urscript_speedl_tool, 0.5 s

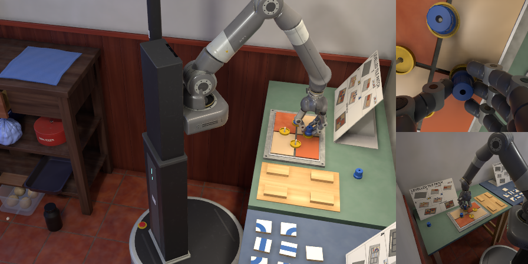R 502 1323 1677, 0 100 1, 100 0 5, 25, tips 0 -24 176, 30 15 178, 0 24 178, -30 15 177. Base. Camera 1390, 0 63 78, 100 -1 0

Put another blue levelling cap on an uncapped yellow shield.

speedl(in_tool([0.002, 0.002, 0.001, 0.01, 0.00, 1.97]), a=5)
rq_move(239)
set_thumb([0.000, 0.000, 0.000])
set_index([0.000, 0.000, 0.000])
set_middle([0.000, 0.000, 0.000])
set_ring([0.000, 0.003, 0.002])
set_base([0.000, 0.000, 0.000])
